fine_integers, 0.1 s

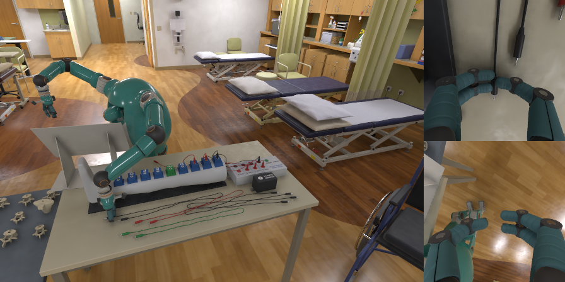R 370 -342 259, -1 2 -100, 0 -100 -2, 19, tips 0 -18 130, 12 17 131, -12 18 130. L 492 447 3, -1 1 -100, 51 86 0, 2, tips 0 10 129, 12 -8 130, -12 -10 130. Base. Camera 865 1336 912, -69 -54 -49, -63 78 2
37008,-34188,25859,-31265,-64,122,1851,0,-1823,12966,1151,1709,13076,-1152,1768,13041,49162,44651,276,-8238,-30241,-112,178,0,1025,12880,1152,-771,12990,-1152,-956,13005,0,0,0

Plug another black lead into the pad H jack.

36996,-34194,25876,-31263,-65,123,1879,0,-1899,12968,1152,1682,13077,-1151,1760,13048,49169,44695,3529,-7607,-30562,427,0,0,-637,11741,1152,577,12153,-1151,510,12125,-10,13,1
